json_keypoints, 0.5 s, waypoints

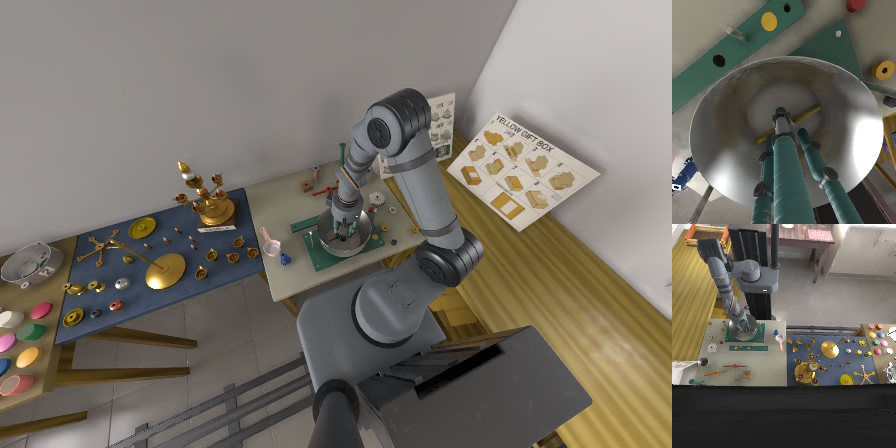R 394 -45 72, 1 5 -100, 19 -98 -4, 41. Base. Head -22 58. Camera 4 143 820, 49 -20 -85, -37 -93 0
{"arm": {"points": [392.7, -50.3, 191.7, 388.2, -15.0, 73.1, 399.8, -74.7, 70.5]}, "base": [0.0, 0.0, 0.000], "head": [-0.383, 1.011]}

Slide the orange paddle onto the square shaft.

{"arm": {"points": [399.4, -55.2, 293.7, 396.0, -19.6, 175.1, 406.8, -79.5, 172.5]}, "base": [0.0, 0.2, 0.000], "head": [-0.381, 1.008]}
